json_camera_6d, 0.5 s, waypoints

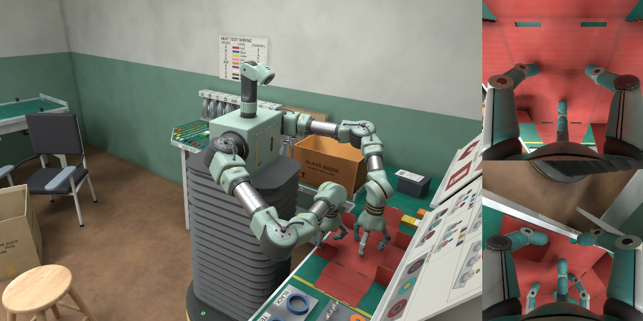R 319 293 1250, 8 76 64, 60 -55 58, 49, tips 0 -33 134, 28 16 133, -28 16 133. L 460 313 1218, -2 91 42, 99 8 -11, 82, tips 0 48 147, 42 -24 147, -43 -25 147. Base. Camera 801, 1 -91 -41
{"right": {"position": [0.319, 0.293, 1.250], "rotation": [-0.794, -0.342, 0.503, 0.603, -0.552, 0.576], "gripper": 0.049, "thumb": [0.000, -0.033, 0.134], "index": [0.028, 0.016, 0.133], "middle": [-0.028, 0.016, 0.133]}, "left": {"position": [0.460, 0.313, 1.218], "rotation": [0.134, -0.410, 0.902, 0.991, 0.076, -0.113], "gripper": 0.082, "thumb": [0.000, 0.048, 0.147], "index": [0.042, -0.024, 0.147], "middle": [-0.043, -0.025, 0.147]}, "base": [0.000, 0.000, 0.000]}

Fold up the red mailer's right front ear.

{"right": {"position": [0.284, 0.285, 1.219], "rotation": [-0.797, -0.347, 0.495, 0.597, -0.580, 0.554], "gripper": 0.049, "thumb": [0.000, -0.032, 0.133], "index": [0.027, 0.016, 0.132], "middle": [-0.027, 0.016, 0.132]}, "left": {"position": [0.459, 0.327, 1.227], "rotation": [0.137, -0.412, 0.901, 0.990, 0.071, -0.119], "gripper": 0.081, "thumb": [0.000, 0.048, 0.147], "index": [0.041, -0.025, 0.149], "middle": [-0.043, -0.024, 0.148]}, "base": [0.001, 0.000, -0.001]}
